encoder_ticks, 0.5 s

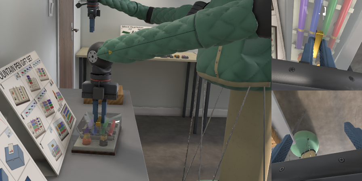R joints 127 93 -113 115 -86 103 -137, 551 -633 305, 0 0 -100, -34 -94 0, 110. L joints 95 44 -111 102 89 -73 -59, 780 214 73, 1 2 -100, -89 46 0, 14. Torso joints 643. Camera 1089 1123 422, -42 -87 -25, -91 42 5
3488,3111,764,3362,1067,3218,487,110,3131,2549,788,3210,3055,1218,1371,14,643

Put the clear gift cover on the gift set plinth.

3488,3111,764,3361,1067,3217,487,110,3128,2548,787,3210,3049,1219,1374,0,643
